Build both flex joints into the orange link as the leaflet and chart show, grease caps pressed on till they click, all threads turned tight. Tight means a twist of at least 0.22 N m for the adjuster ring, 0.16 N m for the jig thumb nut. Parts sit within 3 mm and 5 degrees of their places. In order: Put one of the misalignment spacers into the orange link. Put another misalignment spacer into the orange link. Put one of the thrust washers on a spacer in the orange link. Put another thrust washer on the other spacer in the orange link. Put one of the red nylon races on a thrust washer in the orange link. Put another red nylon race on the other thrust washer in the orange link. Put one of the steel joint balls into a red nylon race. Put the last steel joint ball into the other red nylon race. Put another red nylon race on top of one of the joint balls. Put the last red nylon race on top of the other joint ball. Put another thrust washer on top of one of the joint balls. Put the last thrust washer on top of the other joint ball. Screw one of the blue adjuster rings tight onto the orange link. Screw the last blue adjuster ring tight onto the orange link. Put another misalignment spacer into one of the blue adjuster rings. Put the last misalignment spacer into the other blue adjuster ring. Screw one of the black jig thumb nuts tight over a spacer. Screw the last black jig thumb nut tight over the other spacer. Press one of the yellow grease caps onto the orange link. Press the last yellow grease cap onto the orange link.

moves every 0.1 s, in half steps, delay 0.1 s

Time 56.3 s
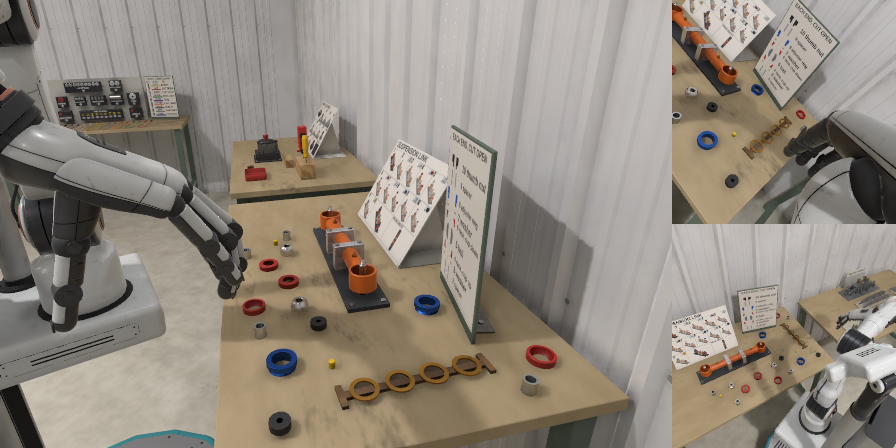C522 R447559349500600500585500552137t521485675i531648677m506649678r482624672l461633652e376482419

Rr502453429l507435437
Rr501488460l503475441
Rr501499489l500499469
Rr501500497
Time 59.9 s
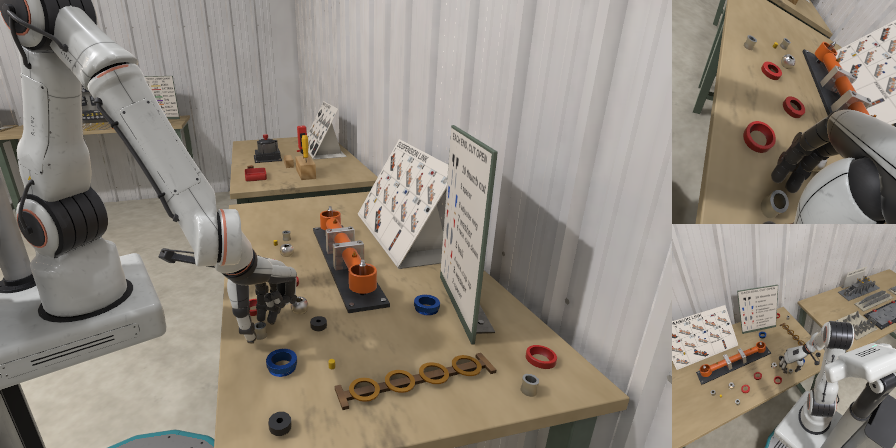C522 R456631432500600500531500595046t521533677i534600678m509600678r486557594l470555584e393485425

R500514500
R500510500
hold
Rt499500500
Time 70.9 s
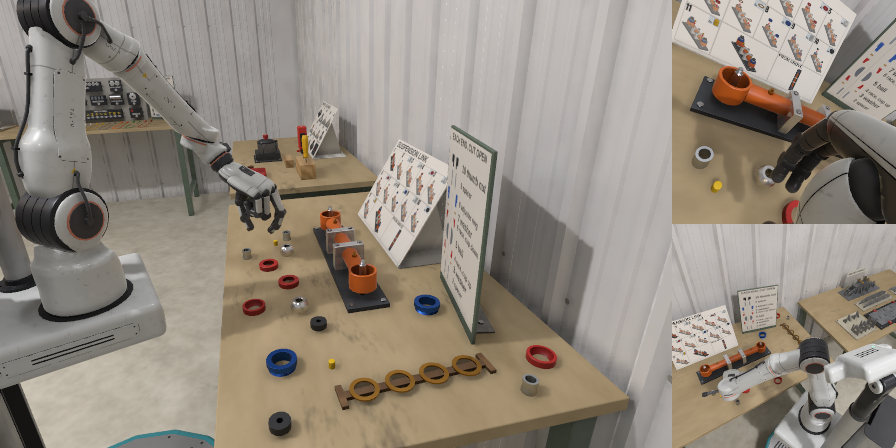C522 R437615526502600501597499476045t521533677i534600678m509600678r486557594l469555585e375483455

R450514466497512503500
R474508481
hold
hold
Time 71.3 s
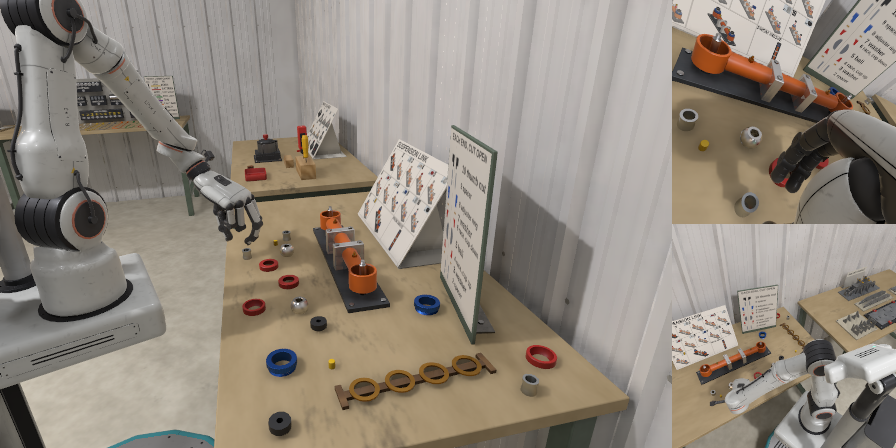C522 R428618521502600501595499469045t521533677i534600678m509600678r486557594l469555585e374483454

hold
hold
hold
R500500500
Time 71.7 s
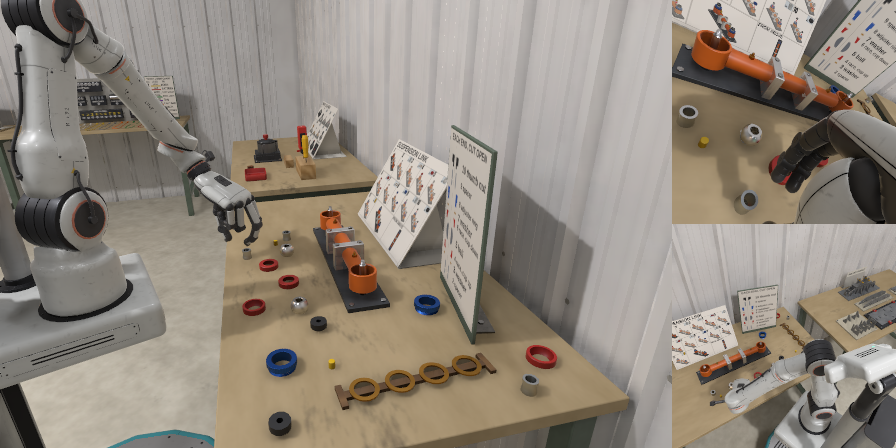C522 R428618520500600500595500469045t521533677i534600678m509600678r486557594l469555585e374483454

hold
hold
hold
R507506508t500505500i500496500m500495500
R512514517
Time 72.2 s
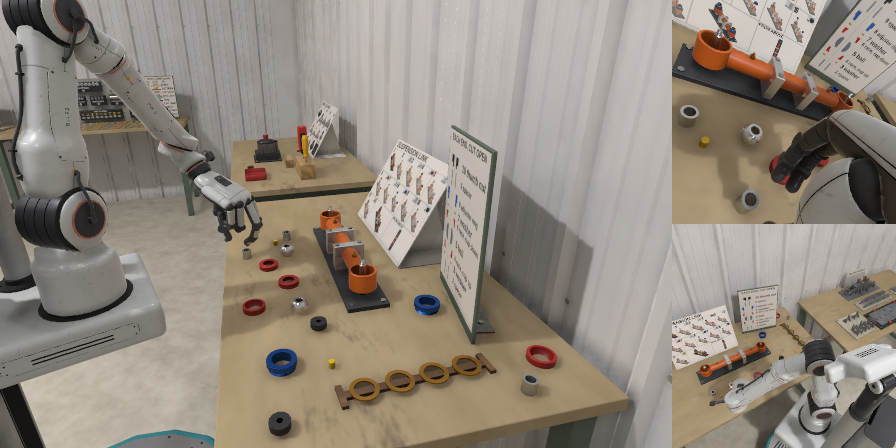C522 R428618521500600500595500469045t521533677i534600678m509600678r486557594l469555585e374483454

R515520520t500505500i500496500m500495500
R513526519t500501500i500499500m500499500
R508538510t500509498i499496499m500496499r500500497l501501498
R503544501t500501500i499500500m500499500r499500500l501500500
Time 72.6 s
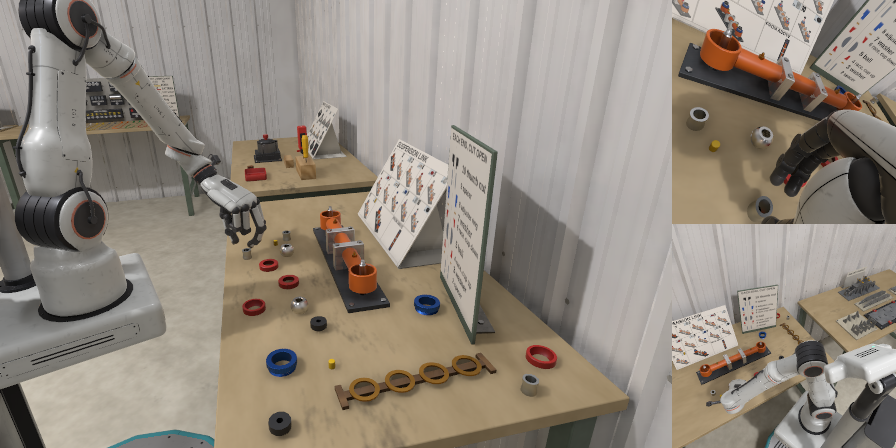C522 R431623525500600499595500469035t522539677i534595678m509594678r486557594l469555585e376485462

R499534496t500506499i499497500m500497499r500500498l501500498
R499518496t500497501i500500501m500501501r500500501l500500501
R499508498t500501500m500499500
Rt500497501i501500500m500501501
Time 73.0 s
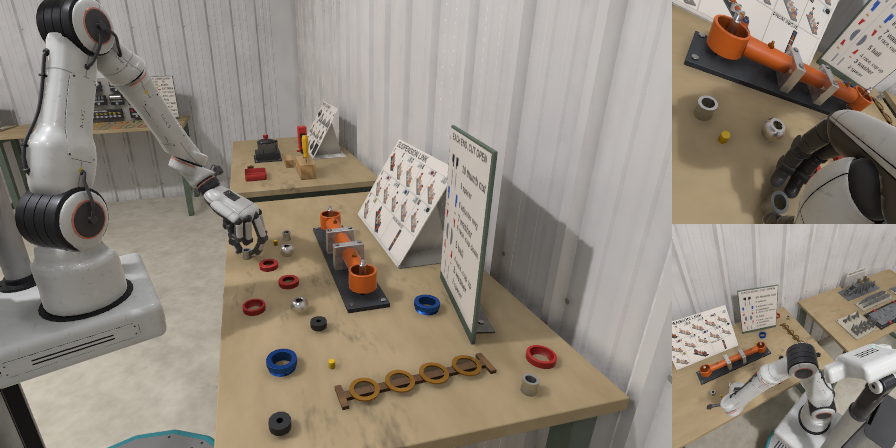C522 R431631525500600500595500469029t522543676i533593678m509592678r486557593l470555584e378487468

hold
hold
Rt500499500
Rt500503500i500498500m500497500
Rt500505500i500496500m500494500
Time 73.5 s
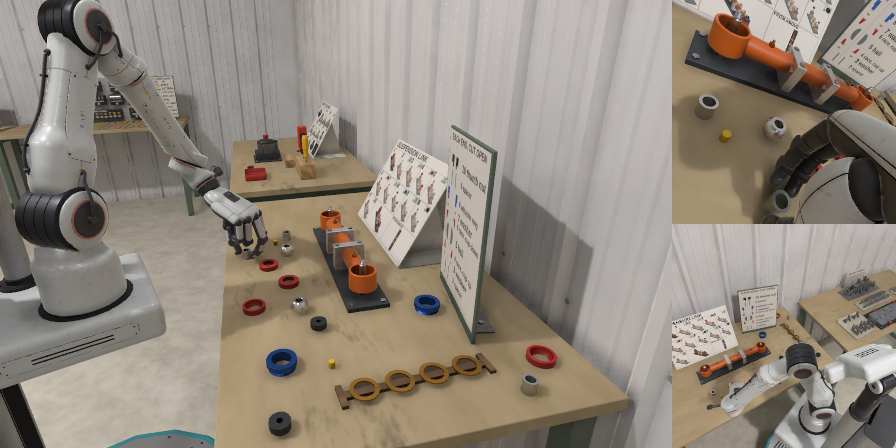C522 R431631526500600500595500469031t521541677i534593678m509593678r486557593l470556585e378487468

Rt500505500i500496500
Rt500505500i500495500m500494500
Rt500505500i500495500m500494500
Rt499500500i500495500m500499500
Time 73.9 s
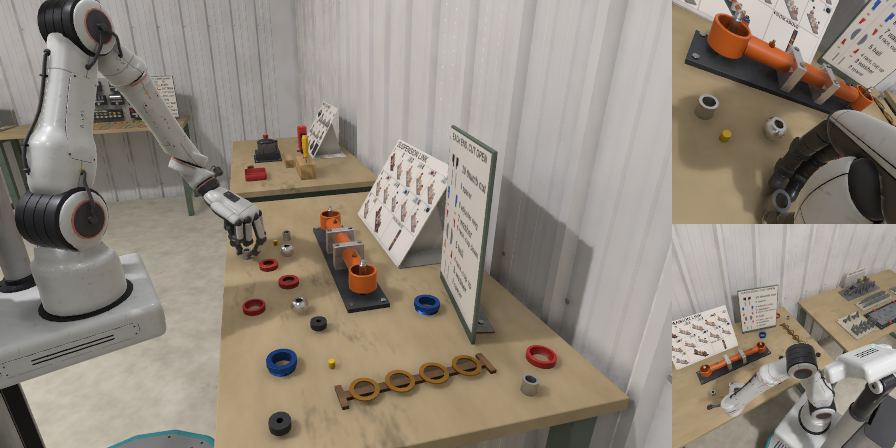C522 R431631526500600500595500469019t522546677i534587678m509586679r486557593l470556585e378487468

Ri500495500m500500499
Rt500505499i499499500m500496499
Rt501510497i499499499m500494498r500500498l501500498
Rt501512497i499499499m500494498r500500496l501501496
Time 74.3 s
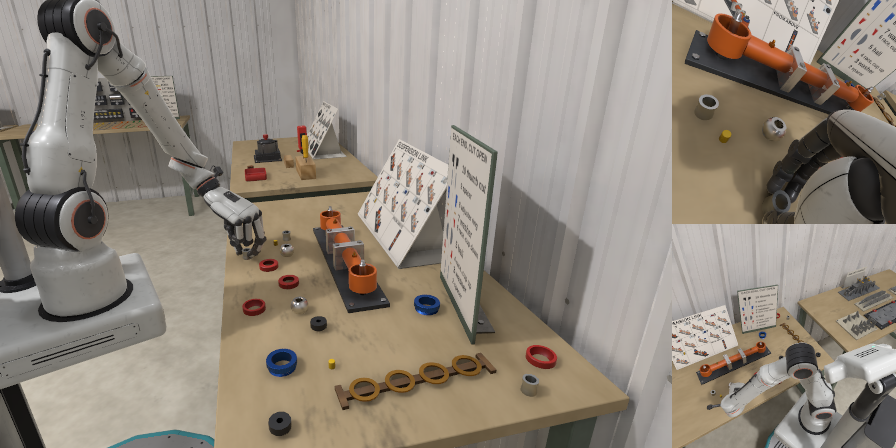C522 R431631526500600500595500469018t521546677i534584678m509585679r486557593l470556584e378487468

Ri500497499r500500496
Rt500509498r500500496l501501496
Rr500500496l501501497
Rr500501496l500501497
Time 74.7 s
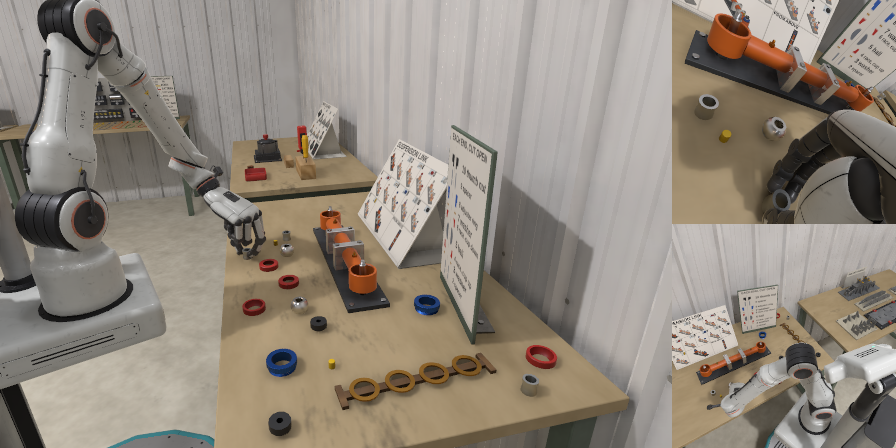C522 R431631526500600500595500469016t522547677i534585678m509585679r486557588l470557579e378487468

Rt500510498r500501496l500501497
R501496497i499496499m500494498r500501496l500501497
R501478497t501510497r499501496l500501497
R502460495t501511497r499501497l500501497
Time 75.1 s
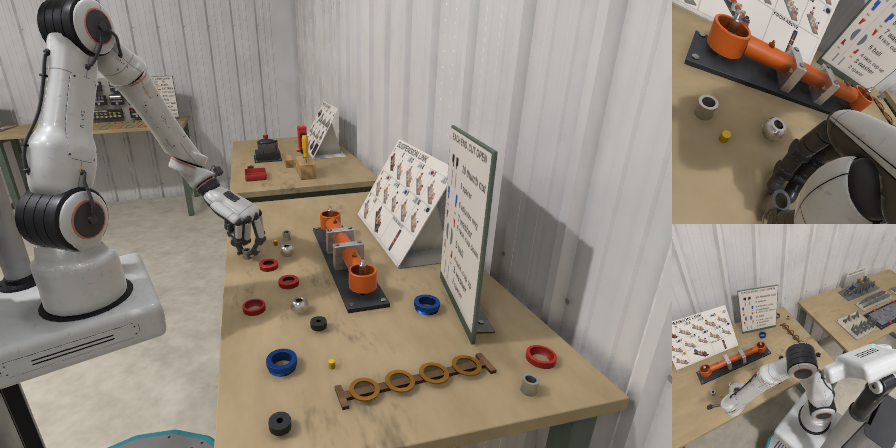C522 R431629526500600500595500469016t522547677i534585678m509585679r486558582l470558575e378487467

R513450489r499501497
R529448479
R552458461t500509497r500502499l500500499
R575470442t500510497i499496498
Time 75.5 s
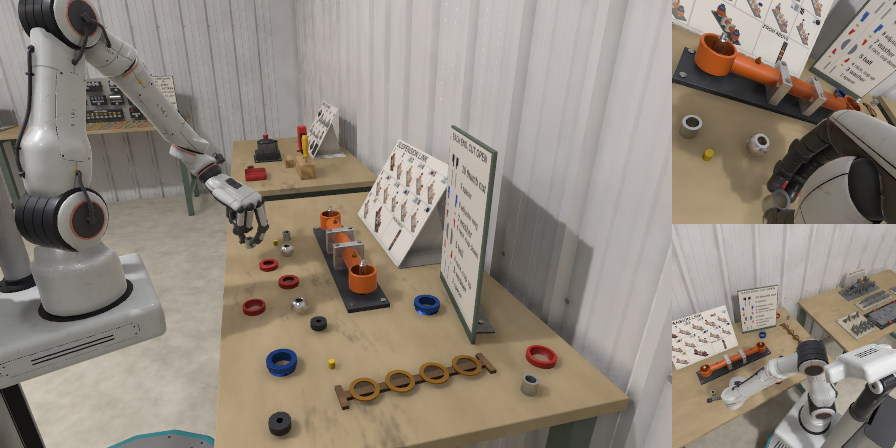C522 R437619521500600500595500469016t522548677i534585678m509585679r486559580l469559573e377484457

R591476433500502500500t500511497i499495498m499493497r500502499
R594476429t500512497
R598474428
R596474429m500493497
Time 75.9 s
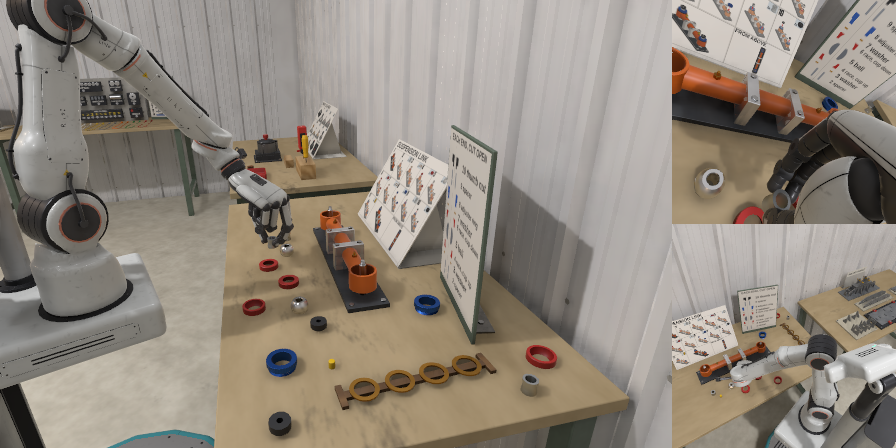C522 R455614508499600500595501469016t522548677i534585678m508585679r486561579l469559572e378482450

R598476428
R597476426
R596474429
R596474429
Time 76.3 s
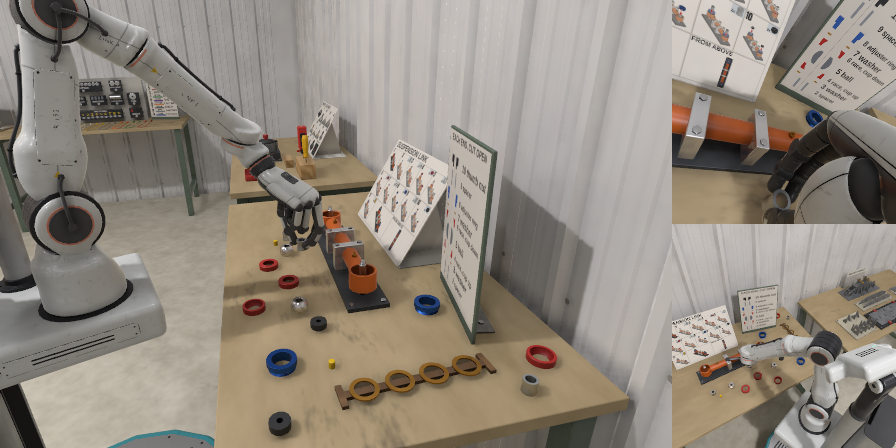C522 R477609492499600500595501469016t522548677i534585678m509585679r486561579l469559572e380482446

R599476430
R597476431499500498500
R595476431
R591478433
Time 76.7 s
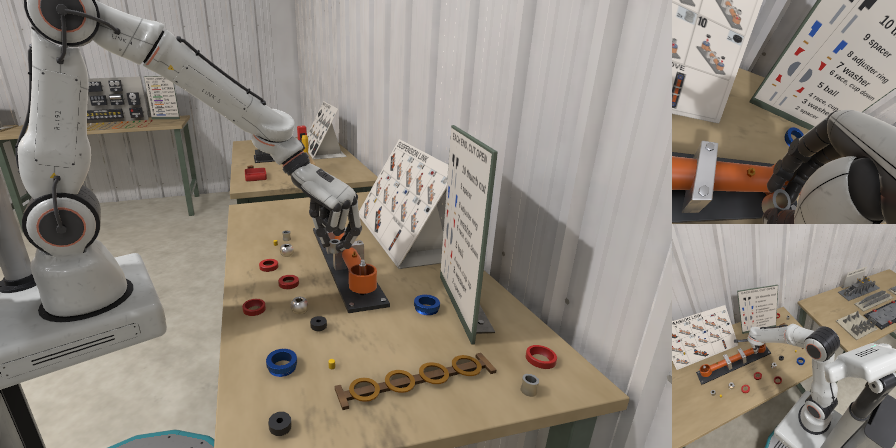C522 R498604477498600500595502469016t522548677i534585678m509585679r486561579l469559572e387483445

R571486448
R545492465
R522496484
hold
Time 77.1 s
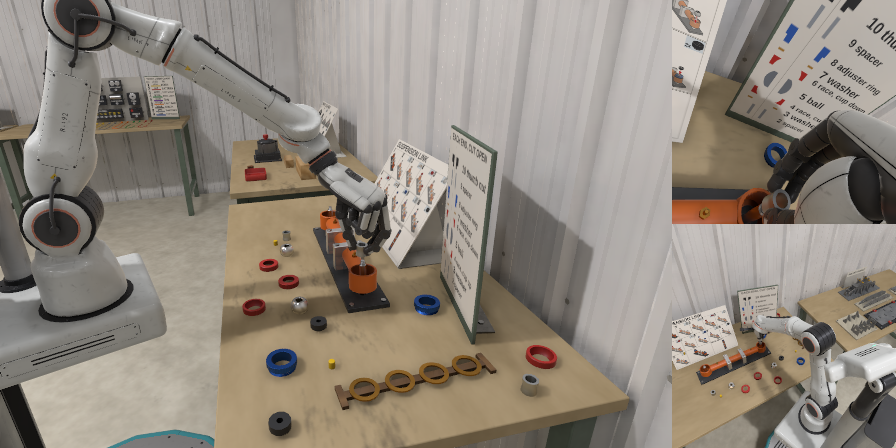C522 R512602467498600500595502469016t522548677i534585678m509585679r486561579l469559572e395485444

Rt499510497i499496499m500494497
Rt499508498i499497499m500495498
hold
R497498499499500498500
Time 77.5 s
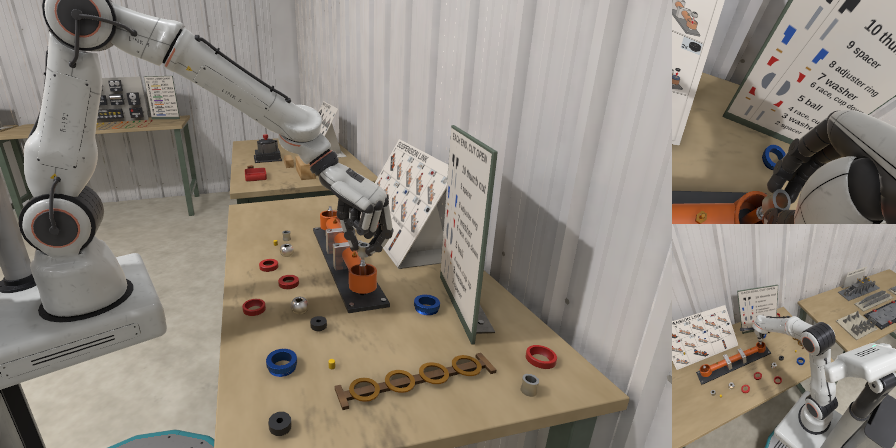C522 R512602467499600500595501469016t522547677i534585678m509585679r486561579l469559572e395485444

R497504499
R496512499
R496520499
R497526499
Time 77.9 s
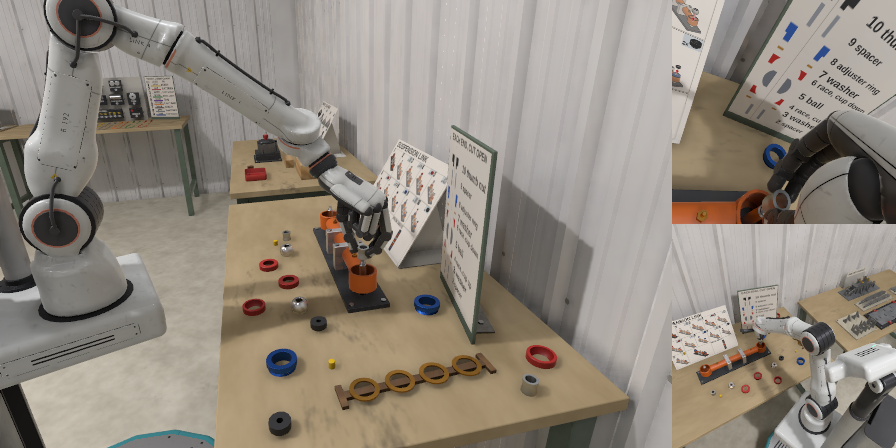C522 R512604467500600499595500469016t522547677i534585678m509585679r486561579l469559572e396485445

R497530499
R497532499
R497526499
R499516498
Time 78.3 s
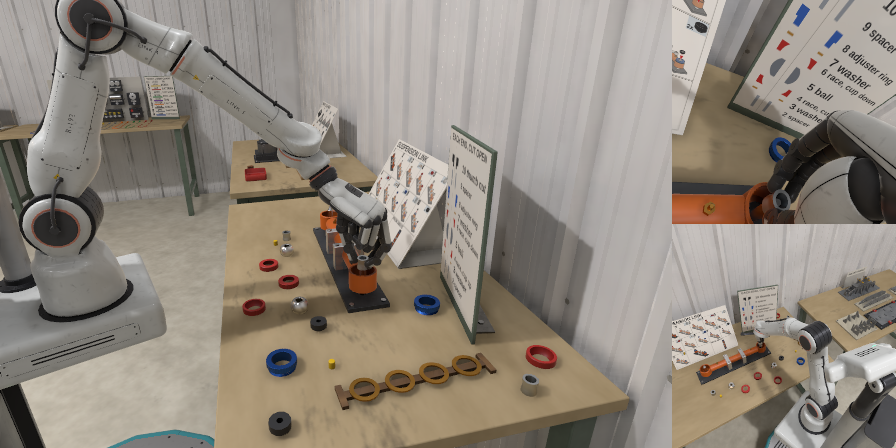C522 R512611467500600499595500469016t522547677i534585678m509585679r486561579l469559572e399487446

R499510498
hold
hold
hold
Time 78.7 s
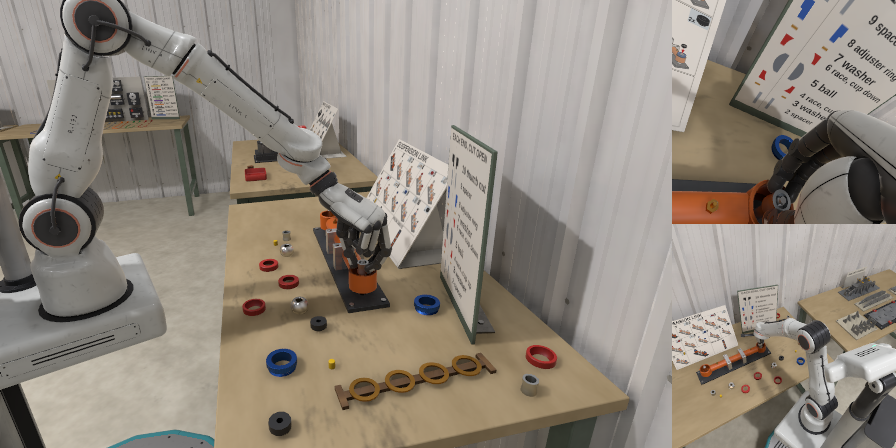C522 R512613467500600499595500469017t522547677i534585678m509585679r486561579l469559572e400487446

Rt500505499i500499500m500497499
Rt499500500i500499500m500499500
Rt500499500i500501500m500501500
Rt500499500i500502500m500502500
Rt500498500i500503500m500503500
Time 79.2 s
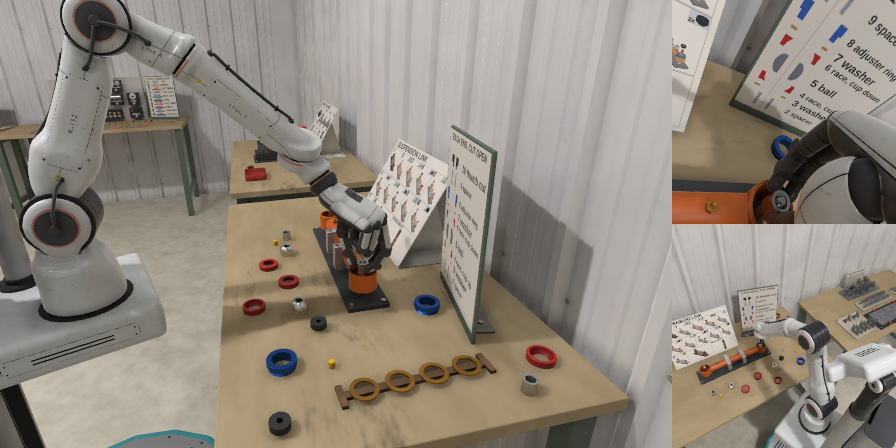C522 R512613467500600499595500469020t521545677i534585678m509586679r486561579l469559572e400487446

R497496499t500498500i500503500m500503500
R497478499t500493499i500508500m500508499r500498505l501498504
R499462496502502499500t500489499i500513500m500512499
R501458485502506499500t500485499i500517500m500516499r500496506l501497508
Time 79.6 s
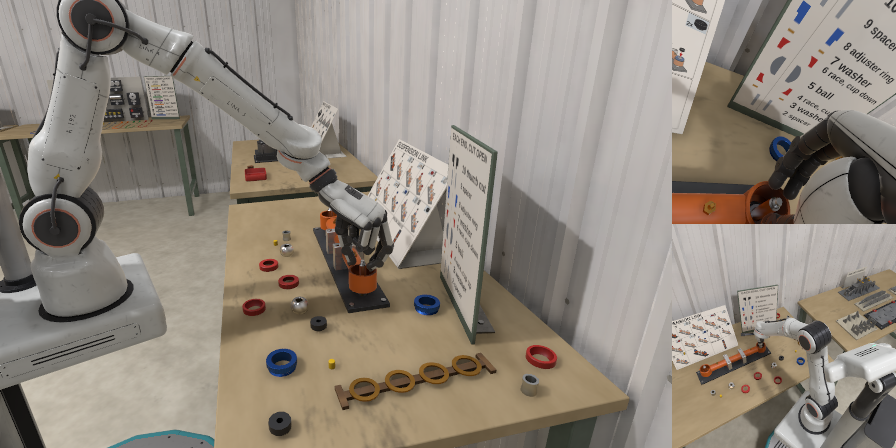C522 R512610467500600500595500469031t521540677i534592678m509592678r486559582l469558574e399487446

R503466467500512500500t500487500i500513500m500513500r500498507
R508488438501520502500i500506500r500499506l500500505
R511510409501530502500t500497500r500501505l501500502
R511522392498536501500r500500503l501500503
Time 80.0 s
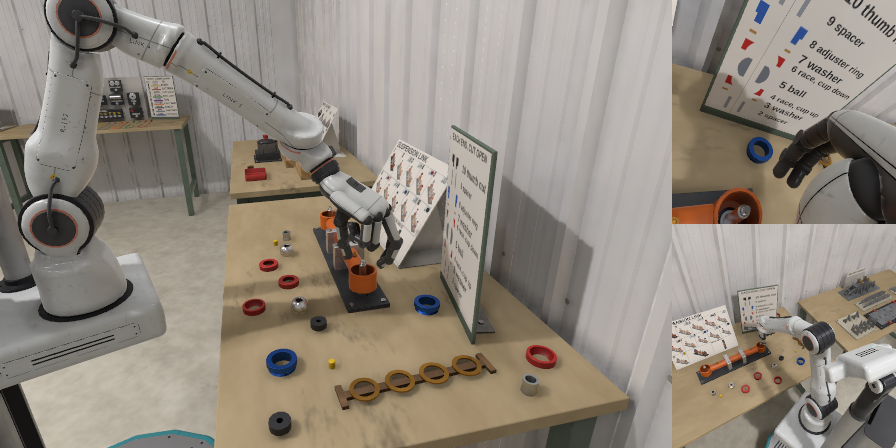C522 R513605457500600501590501457060t521526677i534607678m509607678r486557590l469556582e396485444

R513526383497540499500r500500503
R514528381497542499500
R515528378497542499500
R514528377497544499500
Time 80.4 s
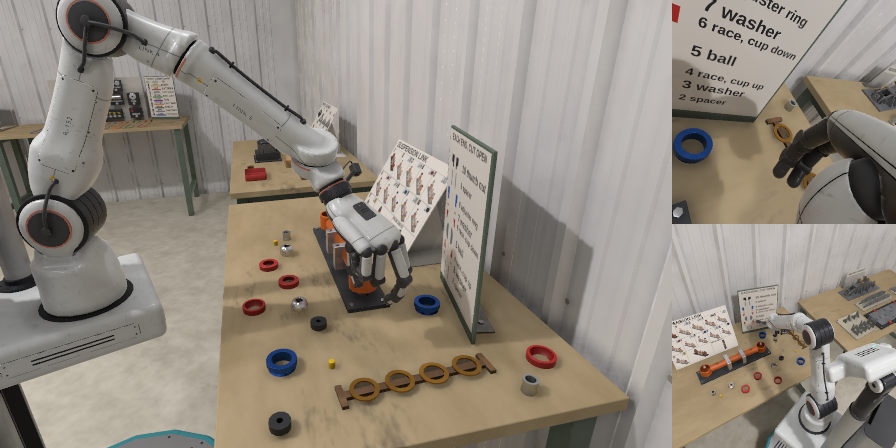C522 R517612428500600501571501429061t521526676i534607678m509608678r486557594l470556584e405489439

R514528381497542499500
R515528383496540499500
R513526390496538499500
R509520415497530499500
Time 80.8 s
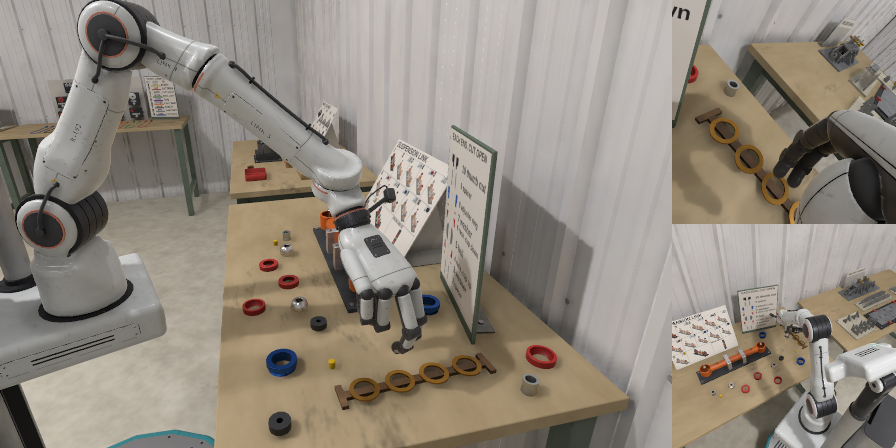C522 R520618402500600501546501411061t521526676i534607678m509608678r486557594l470556584e416494433

R506512445497520499500
R502504474496510499500
hold
hold
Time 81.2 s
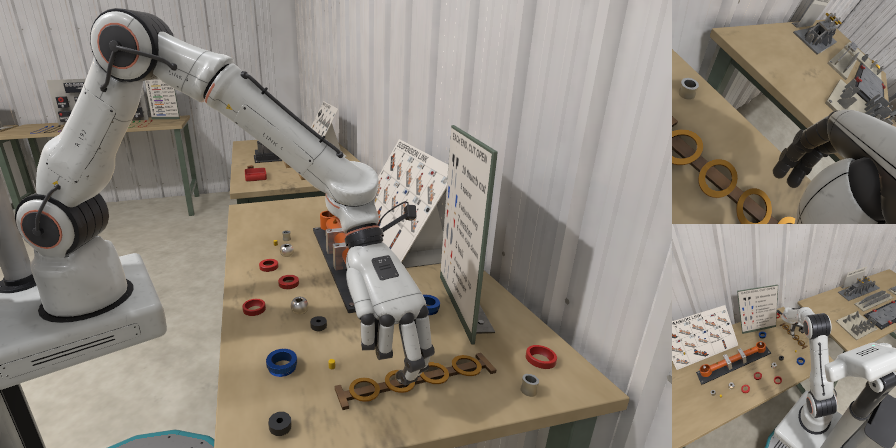C522 R521620395500600501537501407061t521526676i534607678m509608678r486557594l470556584e419497431

hold
R500498500
hold
R502504499t500505500i500495500m500495500
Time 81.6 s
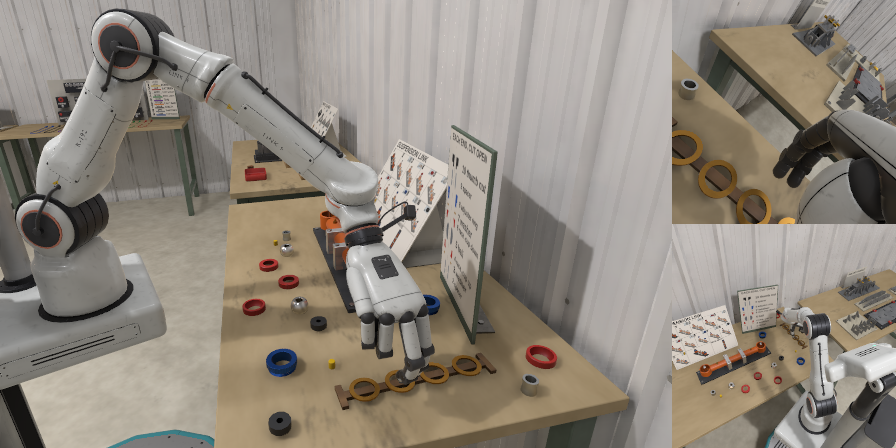C522 R521620395500600500538500407061t521526676i534607678m509608678r486557594l470556584e420497431

R510516499
R514530497i500495500m500495500
R509542497t500503500m500497500
R504540499t500505499i500498499m500497499r500500499
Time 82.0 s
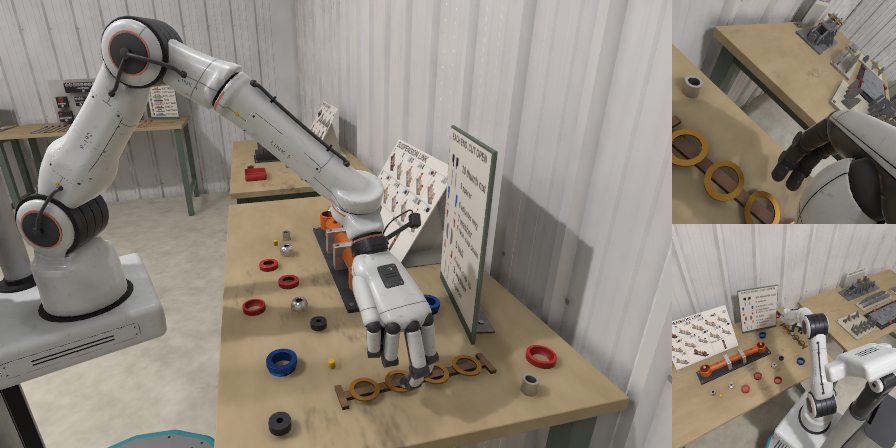C522 R524625394499600500538500407050t521530676i534601678m509602678r486557594l470556584e423499431

R500528500t500501500i500499500m500499500r500500501
R496514501t500502500i500499500m500498500r499500500
Rt501507499i499496500m500496499r500501497l500500497
Rt501513498i499493499m500493498r500500496l501500496
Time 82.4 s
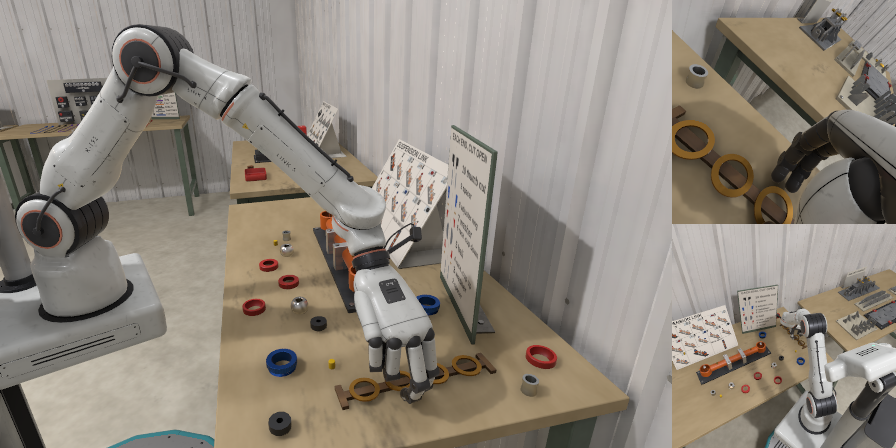C522 R524631394500600500538500407043t522535676i533599678m509599677r486557593l470556584e426502430

Rt500498501i500501501m500502501r500500501l500500501
Ri501504501
Rt499491501i501504500
Rt500497500m500501500
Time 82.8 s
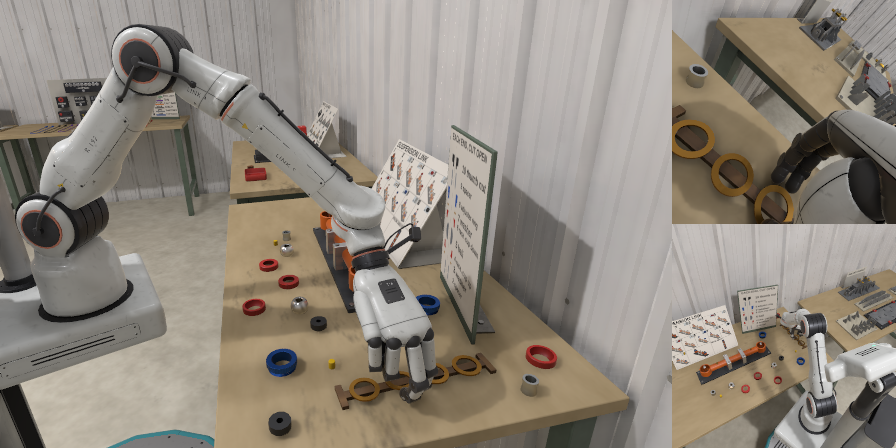C522 R524631394500600500538500407044t522534677i534599678m509600678r486557593l469556584e426502430

Rt500499500
R499496503
hold
hold
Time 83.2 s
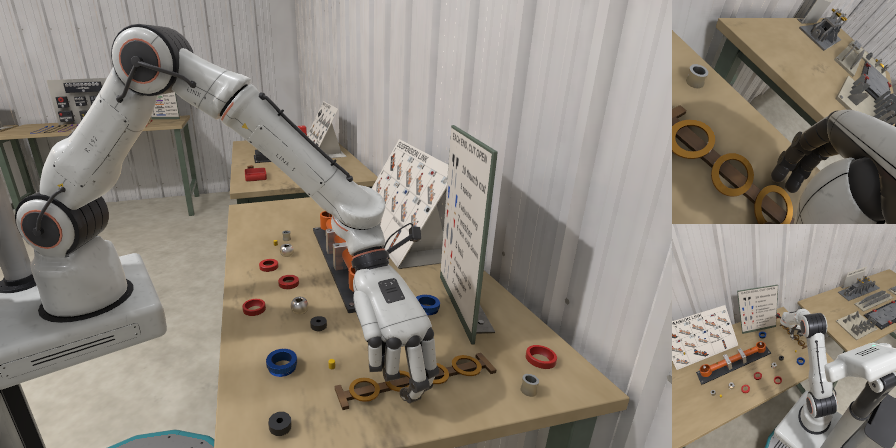C522 R524631394500600500538500407047t521532677i534600678m509600678r486557594l469556584e426502430

hold
Rt500506500i500496501m500494500
Rt500512500i500490501m500489500
Rt500512500i500488500m500488500
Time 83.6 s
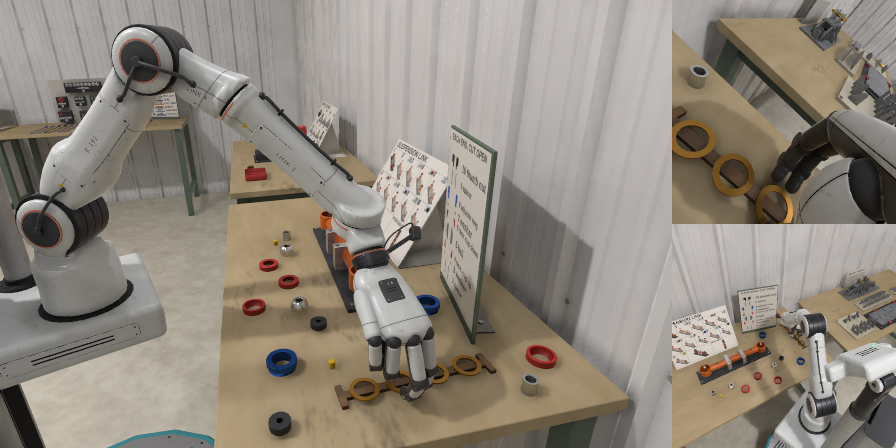C522 R524630394500600500538500407038t521537677i534596679m509596678r486557594l469556584e426502430

Rt500501499i500491499m500498499
R496502501t500505498i499497499m500496498r500500499l501500499
Ri499499499r500500496l501500497
Rt501507499l501501496
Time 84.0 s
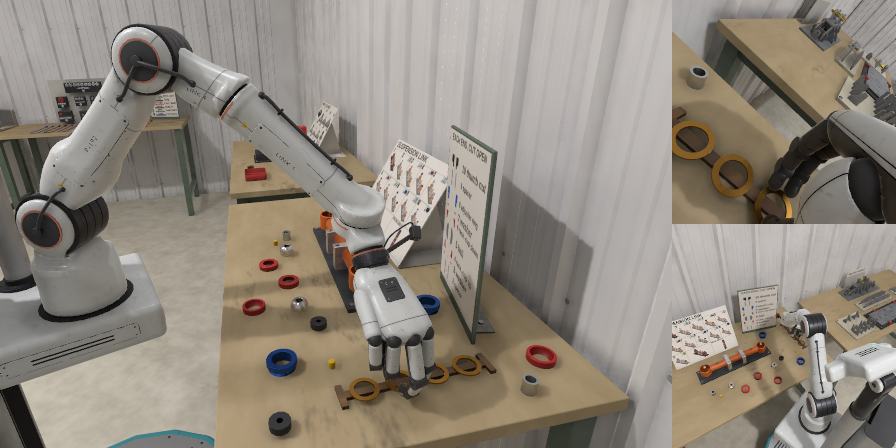C522 R524630394500600500538500407029t521540676i534589678m509593678r486557593l470556584e426502430

Rt501508498i500498499m500495498r500500496l501501496
Rt501509498m500494498r500500496l500501497
Rt501509498i500498500r500501496l500501497
Rt501510498i499498500m500493498r500501496l500501497
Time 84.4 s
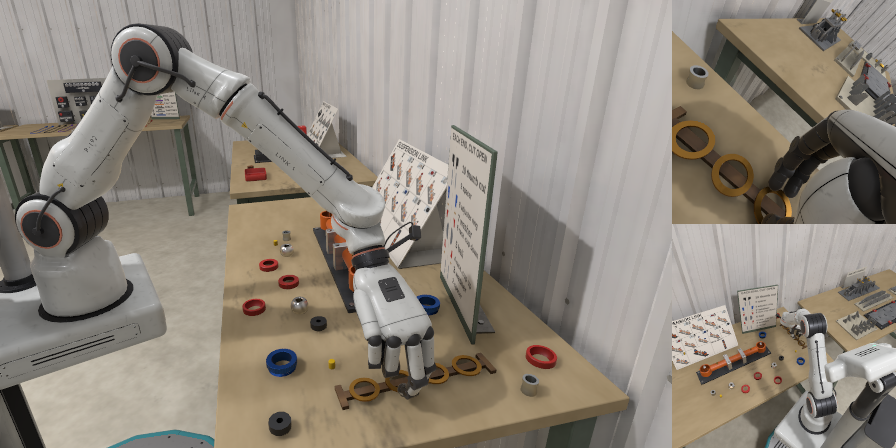C522 R524630394500600500538500407028t521541676i534588677m509593678r486557587l469557578e426502430

R498490501
R496472501t501512497i499497499m500492497r500501497l500501497
R496456512500496500500
R493450530500490500500t501514497i500496499m499491497r500501497l500501497
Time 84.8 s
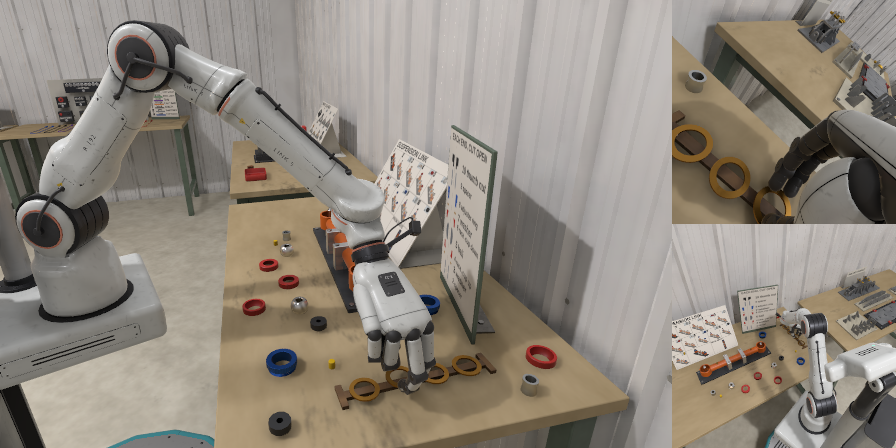C522 R524625395500600500539500408027t521542676i533588677m509593679r486559583l469559575e423500431

R490454556500480500500
R483460586500470500500r499502498
R480464606500464500500
R480464613501462502500
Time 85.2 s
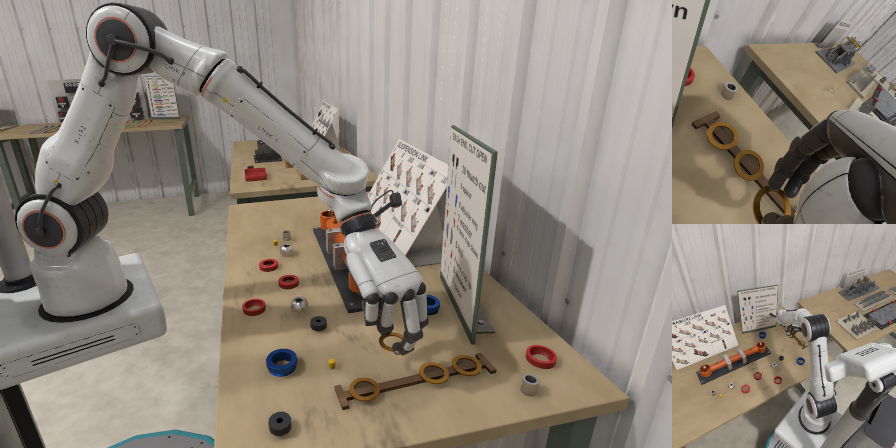C522 R521616413501600499557499418027t522543676i534588678m509593679r485560581l469559573e413493436

R480466615503460501500t501513496r500501499
R480466615503460501500
R480466615503460501500
R480466615503460501500
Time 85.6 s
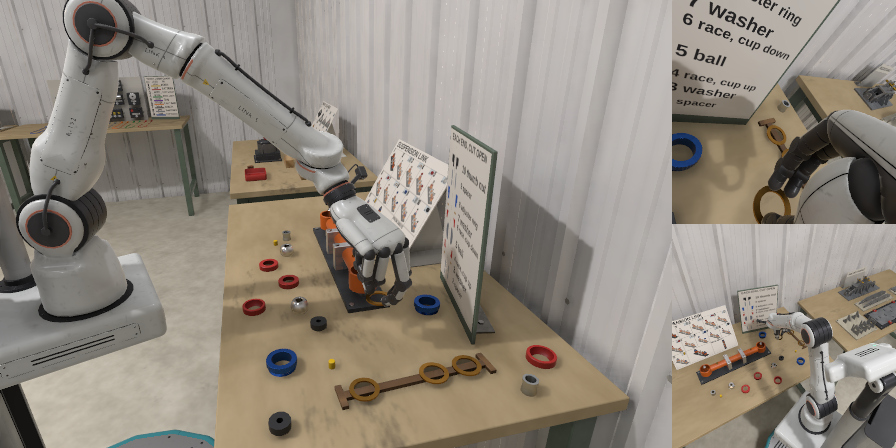C522 R518610435500600498576499435027t522543676i534588678m509593679r486561580l469559573e405489440

R480468615503460501500
R482474612504460501500
R484484594505466502500
R487496566503476503500
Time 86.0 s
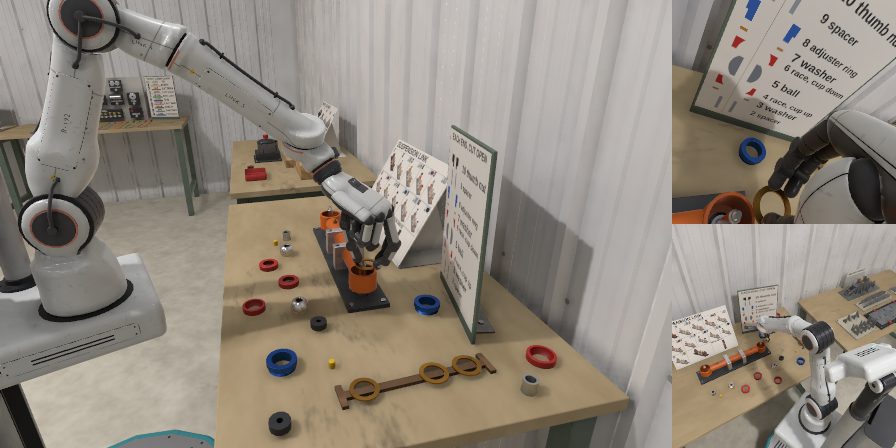C522 R513604462500600499593499463027t522543676i534588678m509593679r486561580l469559573e396486444

R493504536503486501500
R498502513
hold
R499498498
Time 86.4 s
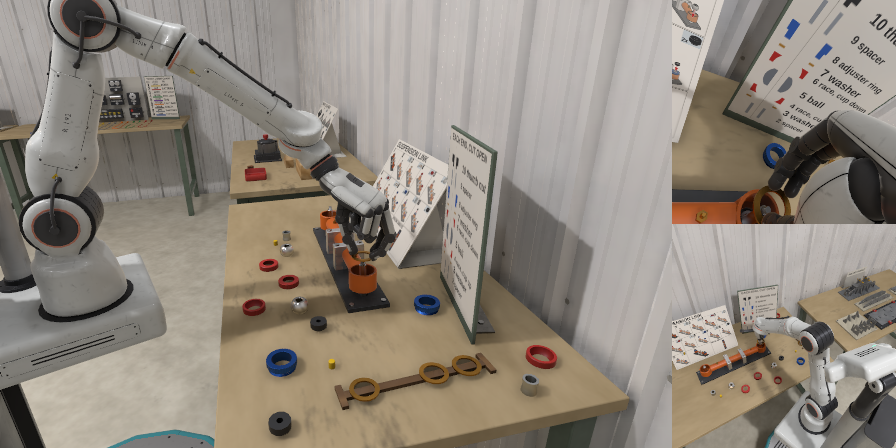C522 R512604467500600499595500469027t522543676i534588678m509593679r486561580l469559573e396486445

hold
R497500499502500499500
hold
R499502498
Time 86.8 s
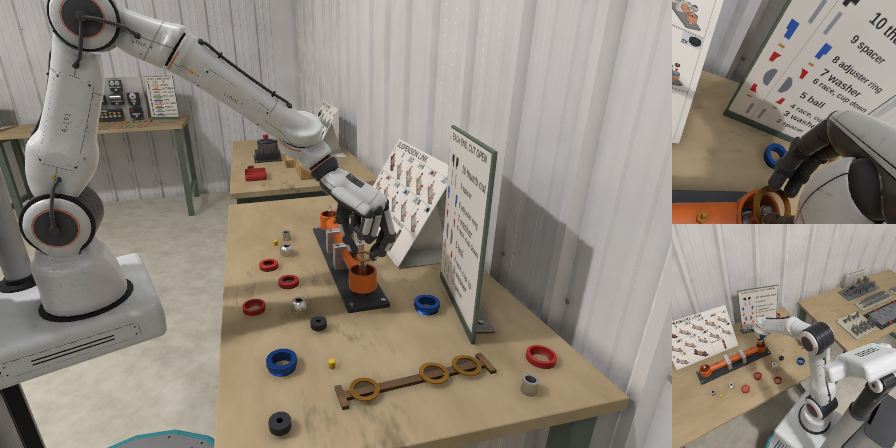C522 R512604467500600500595500469027t522543676i534588678m509593679r486561580l469559573e396486445

R499508498
R497516499
R497524499
R498526501
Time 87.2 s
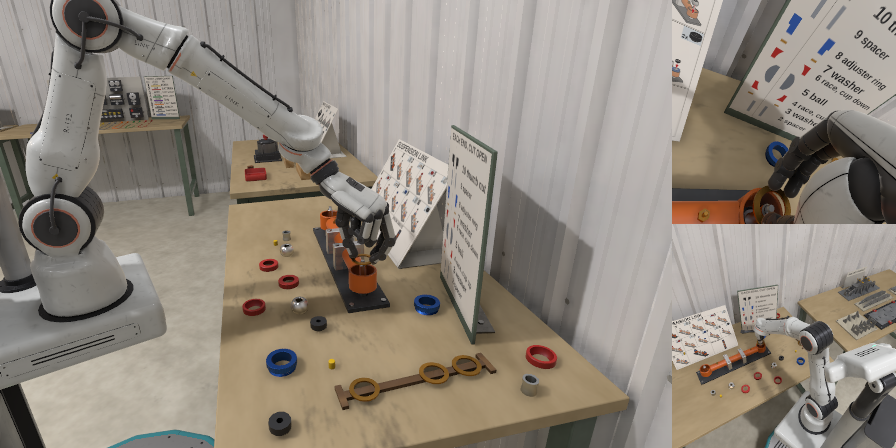C522 R512608467500600500595500469027t522543676i534588678m509593679r486561580l469559573e398486445

R497526499
R497518499
R497512499
R500504500
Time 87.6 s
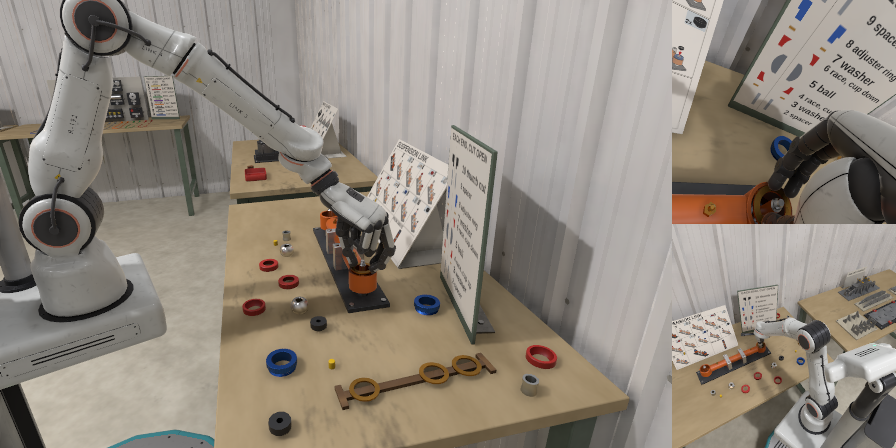C522 R512612467500600500595500469027t522543676i534588678m509593679r486561580l469559573e400487446

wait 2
R497500499
hold
Rt501506498i499501499m500497497r500499502l501499502
Rt500493500i500511500m500507499r500498506l502496505
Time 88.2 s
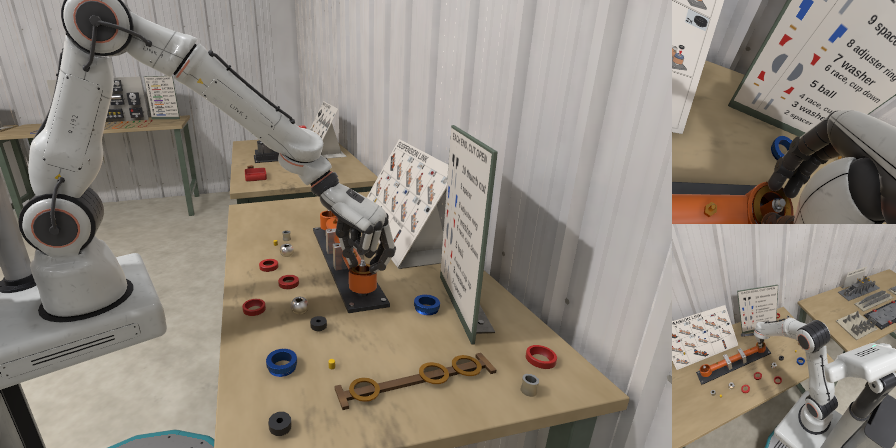C522 R512613467500600500595500469027t522542676i534588677m509593678r486561581l469559573e400487446

Rt500484501i501518501m500513500r500499508l501497510
Rt499482501i500515501m500514501r500499506
Rt500487500i500510500l500500505
R499494498t500496500i500503500m500503500r500500503l501500503
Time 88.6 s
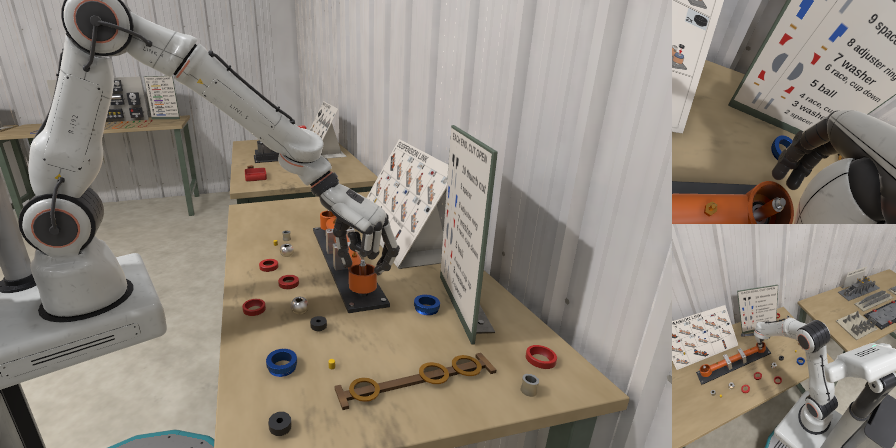C522 R512613467500600500595500469058t521527677i534605678m509606678r486559589l469556582e401487446

R499476498i500501500r500500503
R499458496t500501500r500500503
R497456484500506500500r500499502
R494466464500512500500
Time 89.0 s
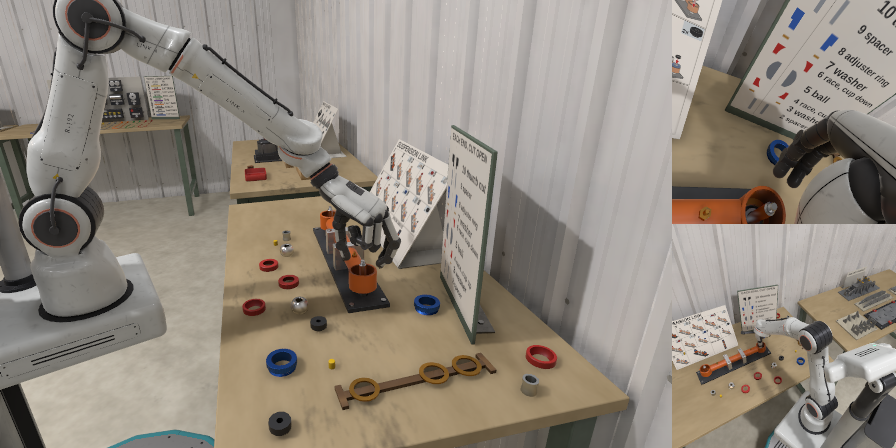C522 R512606465500600500594500467061t521525677i534608678m509608678r486558592l470555585e397486445

R492488433500520500500r500499501
R490510404500530500500r500499501
R490524385500538500500
R487528377498540501500
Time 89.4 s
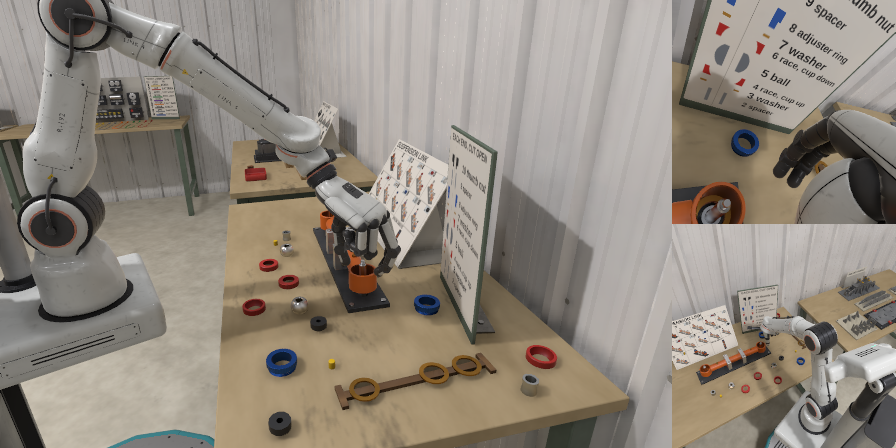C522 R511607446500600501585500448061t521526677i534608678m509608678r486557594l470555585e396485441

R486528374498542501500
R486528374498542501500
R486528374496542501500
R486528374496542501500
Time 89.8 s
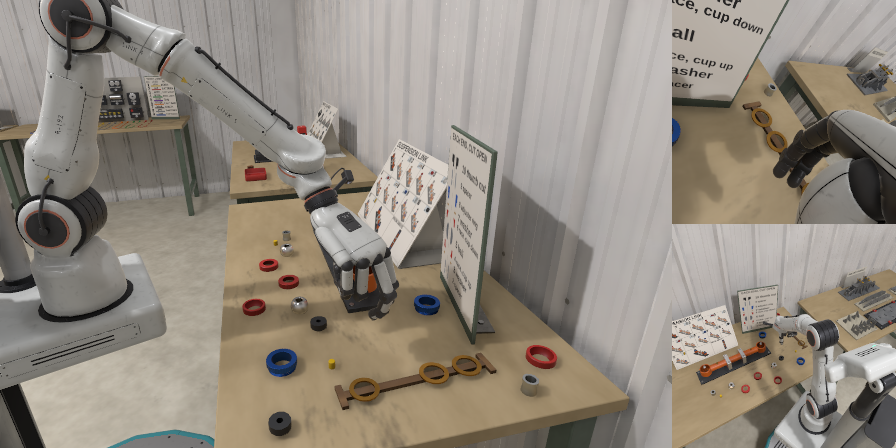C522 R508613422500600502568501426061t521526677i534608678m509608678r486557594l470555585e399486438

R487526376496540499500
R487526382496540499500
R490520410497532499500
R494512441497520499500
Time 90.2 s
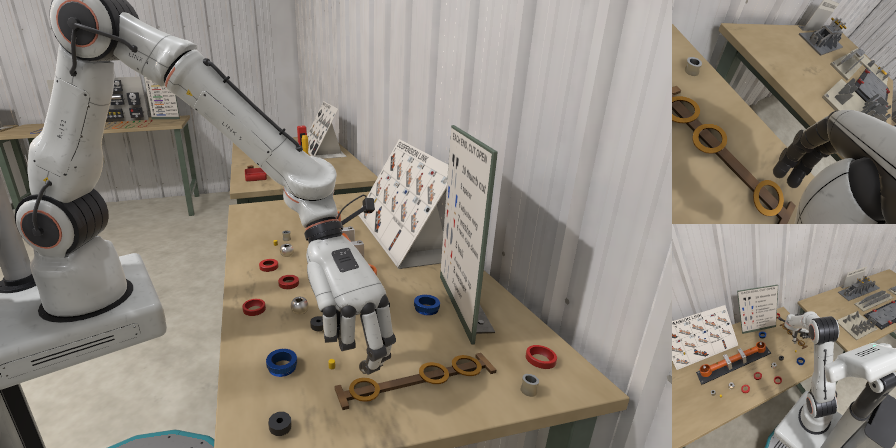C522 R505619394500600502541502409061t521526677i534608678m509608678r486557594l470555585e407490431

R497504472496510499500
hold
hold
hold
